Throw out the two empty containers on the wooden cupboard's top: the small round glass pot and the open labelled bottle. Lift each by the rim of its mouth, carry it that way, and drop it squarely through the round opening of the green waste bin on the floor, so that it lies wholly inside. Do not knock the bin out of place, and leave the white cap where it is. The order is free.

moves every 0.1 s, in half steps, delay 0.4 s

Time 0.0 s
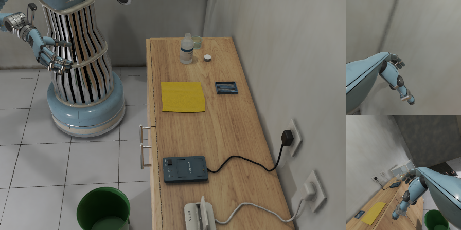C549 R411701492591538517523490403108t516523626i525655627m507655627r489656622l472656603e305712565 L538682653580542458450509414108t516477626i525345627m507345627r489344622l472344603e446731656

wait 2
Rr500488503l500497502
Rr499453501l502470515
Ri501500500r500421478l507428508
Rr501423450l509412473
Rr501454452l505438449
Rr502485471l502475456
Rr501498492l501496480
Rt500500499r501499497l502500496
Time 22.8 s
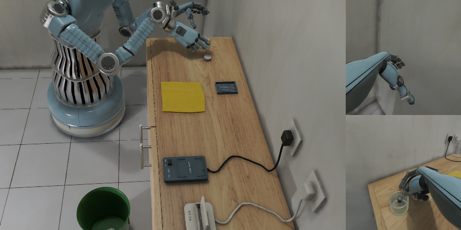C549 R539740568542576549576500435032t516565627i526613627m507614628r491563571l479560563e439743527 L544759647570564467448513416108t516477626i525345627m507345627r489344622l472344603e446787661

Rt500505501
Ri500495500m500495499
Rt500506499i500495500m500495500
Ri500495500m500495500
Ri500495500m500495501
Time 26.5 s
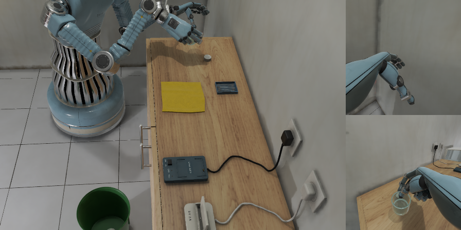C549 R528722550547577544568499427000t516579625i525593627m507595627r491565557l478562551e435734515 L544759647570564467448513416108t516477626i525345627m507345627r489344622l472344603e446786661

R442498412499516502500e444506461
R442500412499516502500e440508463 L500498500
R442504412499516502500e437508466
R444508413499518502500e435510469
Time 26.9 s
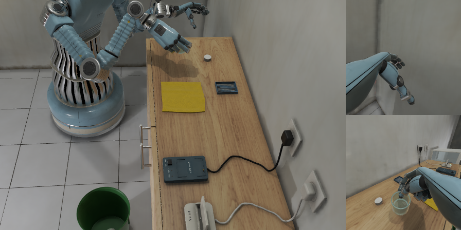C549 R514720527553577536558499418000t516579626i525593626m507594627r491565557l478562551e423735505 L544759647570564467448513416108t516477626i525345627m507345627r489344622l472344603e446787661

R443510414498518499500e434510474
R441514416497516500500e429512477
R441520416499516502500e430514483
R441522416499518502500e429512487
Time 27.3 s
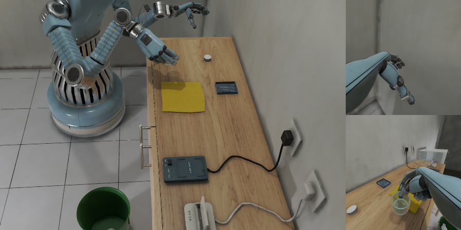C549 R503721510556578530549499413000t516579626i525593626m507594627r491565557l478562551e409737498 L545759647570564467448513416108t516477626i525345627m507345627r489344622l472344603e446786661

R443528417499518502500e429514490
R443530420498518499500e430516496
R445536421498518499500e432516500
R445538421499518502500
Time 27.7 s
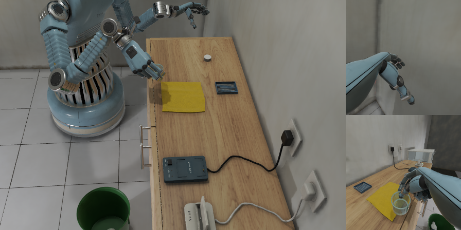C549 R490724491559578522537498407000t516579626i525593626m507594627r491565557l478562551e393740494 L544759647570564467448513416108t516477626i525345627m507345627r489344622l472344603e446786661

R444542423499518502500
R444548426499518502500
R447554428499518502500
R450556431497518500500
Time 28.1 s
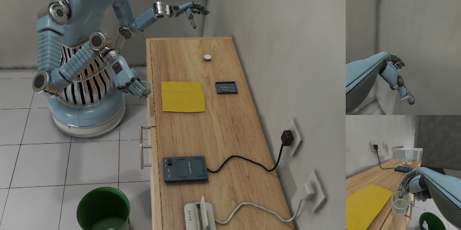C549 R477732472561578513525497403000t516579626i525593626m507594627r491565557l478562551e378744494 L544759647570564467448513416108t516477626i525345627m507345627r489344622l472344603e446787661

R451560433498516499500e452518519
R451564436500516500500e458516518
R452566437499518502500e470520519
R454572441499518502500e476526521
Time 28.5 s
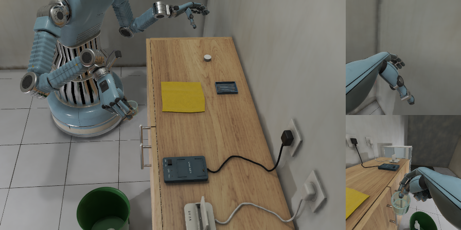C549 R465743456561579505512497401000t516579626i525593626m507594627r491565557l478562551e366748497 L544759647570564467448513416108t516477626i525345627m507345627r489344622l472344603e446787661

R456576445497516500500e480528522
R458580447497516500500e487528523
R461582449499516502500e497528523
R465586454500516500500e503530522
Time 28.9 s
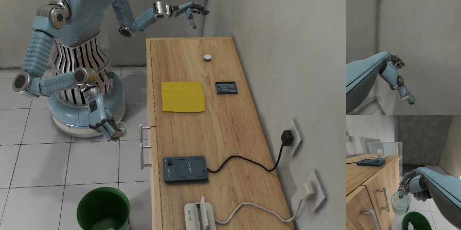C549 R455758441561579497500496400000t516579626i525593626m507594627r491565557l478562551e358753502 L544759647570564467448513416108t516477626i525345627m507345627r489344622l472344603e446786661

R468590460499516502500e508532522
R471592462499516502500e516534522
R473592466499516502500e523534523
R475596470499516502500e528532522
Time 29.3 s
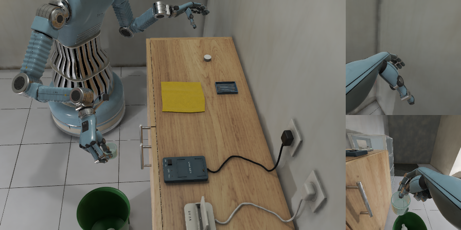C549 R445775429560579489489495401000t516579626i525593626m507594627r491565557l478562551e356759506 L544759647570564467448513416108t516477626i525345627m507345627r489344622l472344603e446786661

R478598473498514499500e536530523
R481598475498514499500e544530522
R485600480499514502500e554528519
R491602485499514502500e562524518
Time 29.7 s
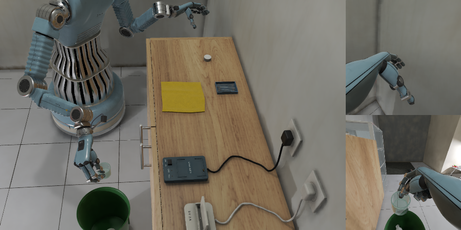C549 R438796420557580482478494403000t516579626i525593626m507594627r491565557l478562551e360765511 L544759647570564467448513416108t516477626i525345627m507345627r489344622l472344603e446787661

R495594491499512502500
R497584495499510502500
R500570497499510502500
R503558500500508500500
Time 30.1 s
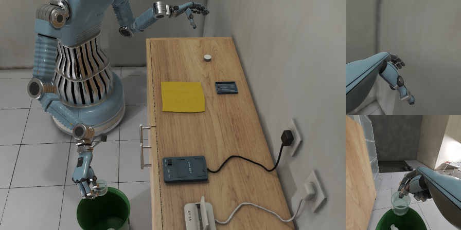C549 R434818414555580476468494405000t516579626i525593626m507594627r491565557l478562551e371771515 L544759647570564467448513416108t516477626i525345627m507345627r489344622l472344603e446786661

R504542501500506500500
R506528502
R504512501
hold
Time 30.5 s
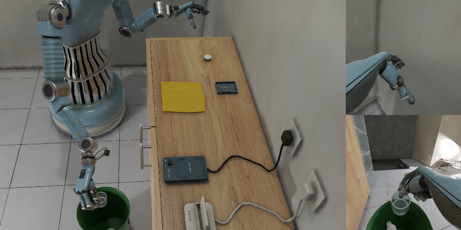C549 R432836413552581472462493408000t516579626i525593626m507594627r491565557l478562551e385772516 L544759647570564467448513416108t516477626i525345627m507345627r489344622l472344603e446786661

R500498500500502500500t501504499i500499500
R500500500t501503499m500498499
hold
Rt500503499
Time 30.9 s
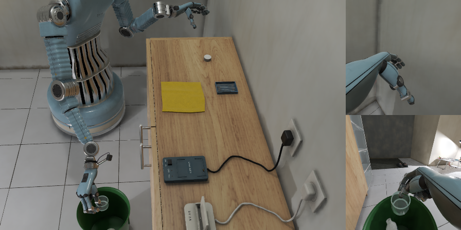C549 R433842413552580471460493409000t516579626i525593626m507594627r491565557l478562551e390770515 L544759647570564467448513416108t516477626i525345627m507345627r489344622l472344603e446786661

Rt500501500i500499500
R500496500m500499500
R500494500t500499499i500501500m500501500
R500492500t500497499i500504500m500503500
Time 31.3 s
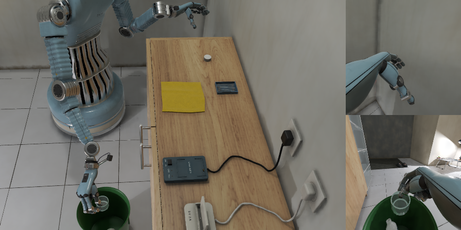C549 R433842413552580471459493409000t516579626i525593627m507595627r491565557l478562551e391770515 L544759647570564467448513416108t516477626i525345627m507345627r489344622l472344603e446786661

R500488500t500495500i500506500m500505500
R500482500t500479502i501522501m500520500r500499506l501499505
R500474500t501466502i501528502m500536499r500499505l501499504
R500460500t500465501i500534500m499531501r500499510l501499508
